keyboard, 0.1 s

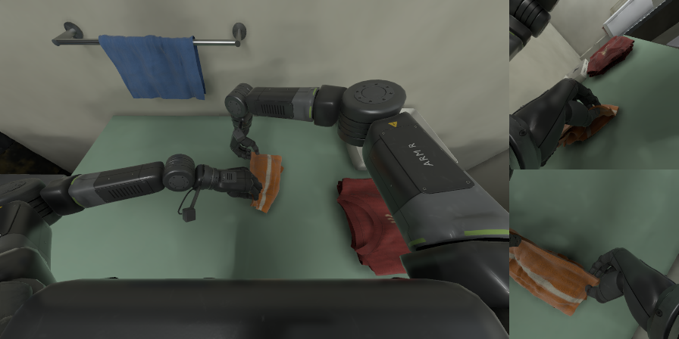R -8 508 403, 59 81 -2, -81 59 4, 23, tips 15 28 124, 21 65 125, 4 66 125, -12 66 122, -28 68 109. L -8 487 219, 37 93 4, -92 38 -9, 0, tips 15 -45 122, 22 -56 125, 4 -56 125, -13 -51 122, -27 -53 110. Base. Head 0 54. Camera 574, 0 84 55, 100 0 0

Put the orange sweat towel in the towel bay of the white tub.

R> d3 f1 s1 x1
